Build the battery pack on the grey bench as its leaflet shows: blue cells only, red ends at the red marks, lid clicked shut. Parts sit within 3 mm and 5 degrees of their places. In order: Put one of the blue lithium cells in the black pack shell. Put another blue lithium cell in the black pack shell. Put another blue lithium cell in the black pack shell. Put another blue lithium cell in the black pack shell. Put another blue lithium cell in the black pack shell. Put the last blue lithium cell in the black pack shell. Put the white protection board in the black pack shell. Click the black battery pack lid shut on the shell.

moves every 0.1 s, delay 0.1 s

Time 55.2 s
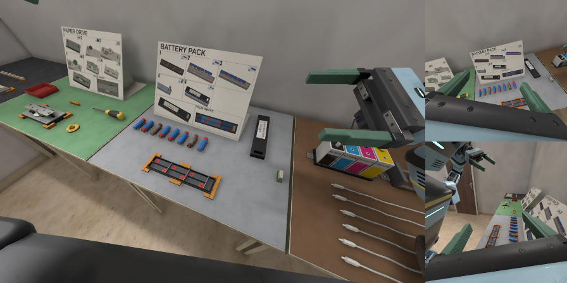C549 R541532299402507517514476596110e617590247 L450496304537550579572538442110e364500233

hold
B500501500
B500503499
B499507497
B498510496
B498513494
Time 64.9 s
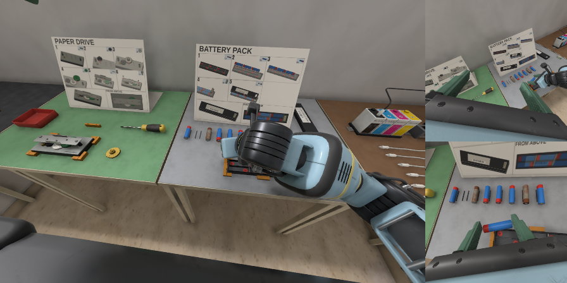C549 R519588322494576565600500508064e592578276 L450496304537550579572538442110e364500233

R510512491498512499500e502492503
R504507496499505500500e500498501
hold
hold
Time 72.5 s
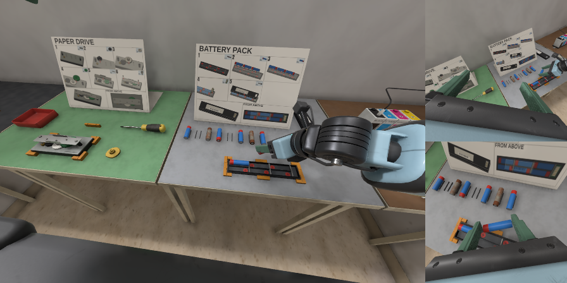C549 R546589323480576561595500531064e627552257 L450495304537550578572538442110e364500233

R526509479497530499500
R520513483498524499500e498505502
R514516488499517499500
R507512493499509499500
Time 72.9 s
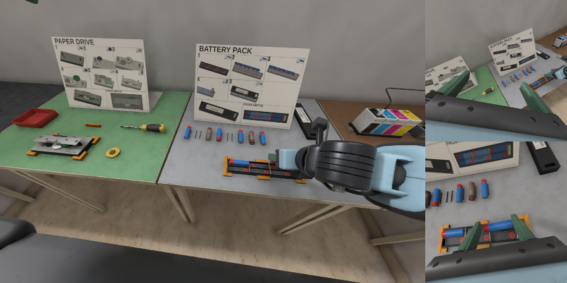C549 R556593315504578563600501492064e627555256 L450496304537550579572538442110e364500233

hold
R501501500
hold
hold
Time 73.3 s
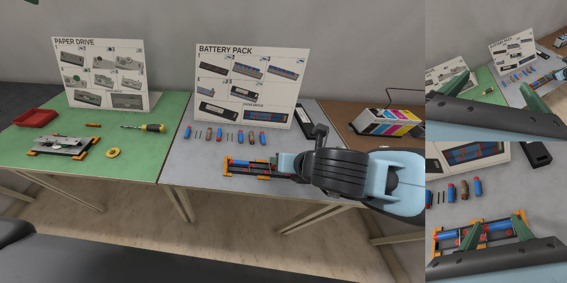C549 R558596314508578562599500487064e627556256 L450496305537550579572538442110e364500233

R500501501
R500503502
R500505503
R501506502
R501505501
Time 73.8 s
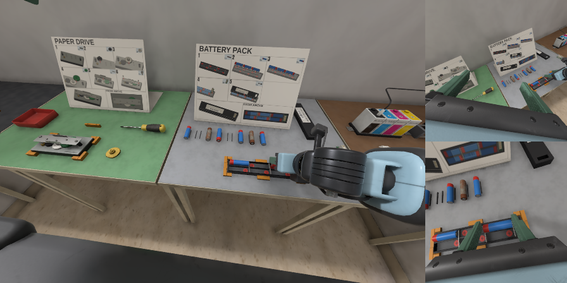C549 R558597315508578562599500487064e627557256 L450496305537550579572538442110e364500233

R500505500
R500505500
R500505500500500500510
R500503500500500500507
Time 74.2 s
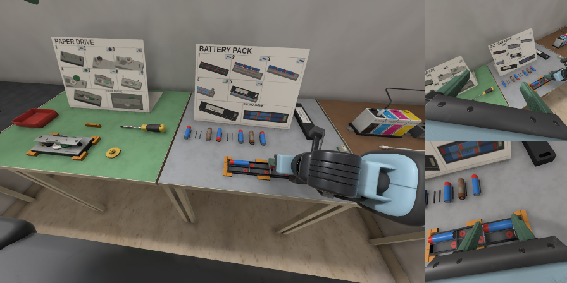C549 R558599315508578562599500487064e626558256 L450496305537550579572538442110e364500233

hold
hold
hold
hold
R494490504500498500500
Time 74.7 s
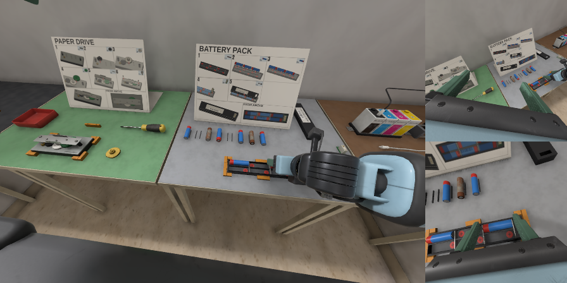C549 R558600315508578562599500487071e626559256 L450496305537550579572538442110e364500233

R486480510500493500515
R475478518501483500500
R466481525501473501500e493489511
R462486527502468501500e493489511
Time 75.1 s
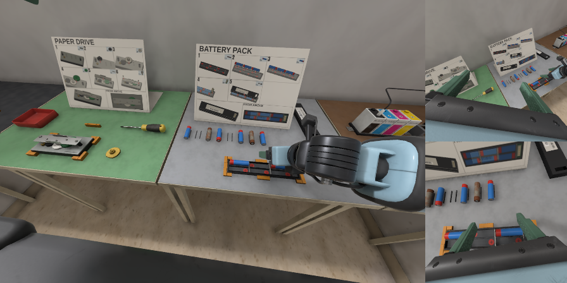C549 R550593321497578563600500505086e625556259 L450496305537550579572538442110e364499233

R462490527502467502500e492492511
R462494526502467502500e488496513
R463496526502467502500e485499515
R463498525502467502500e483499517
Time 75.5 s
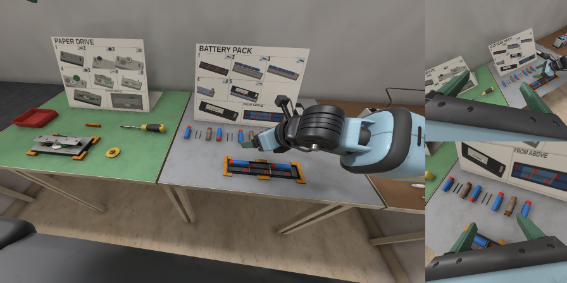C549 R533589332467577555586500552086e620553265 L450495304537550579572538442110e364500233

R464500525502467503500e478500520
R465502524502468503500
R466504524502469502500
R468507523501470502500
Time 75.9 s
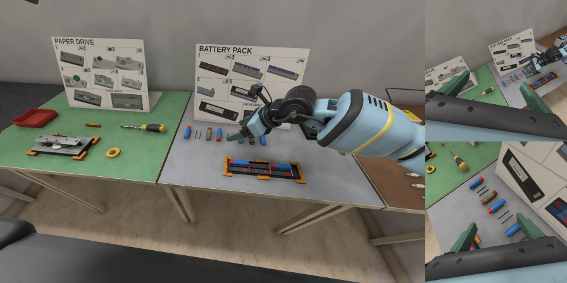C549 R518589343443575534551500586086e611553273 L450496304537550579572538442110e364499233

R471510521501472502500
R477513515501478502500
R484514510502485501500
R492510505501492500500
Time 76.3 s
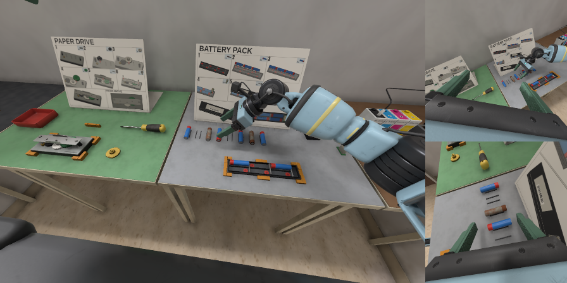C549 R507593350432573511516501599086e593558283 L450496304536550579572538442110e364499233

R498504502
hold
hold
R500506499501500500500
